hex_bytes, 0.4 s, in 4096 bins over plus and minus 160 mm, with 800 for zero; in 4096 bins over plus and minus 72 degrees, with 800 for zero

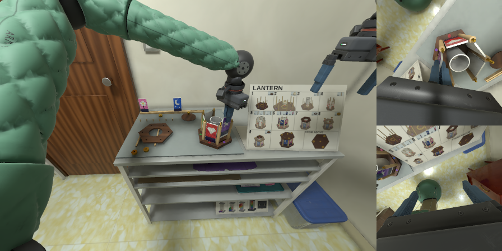R 429 127 349, 0 100 0, 99 0 -16, 110. L 164 291 450, -1 100 0, -52 -1 85, 3. Base. Camera 447, 0 59 81, 100 0 0

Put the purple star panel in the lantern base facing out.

8008008008008008000007FC7FA92C800800800FFF800800800
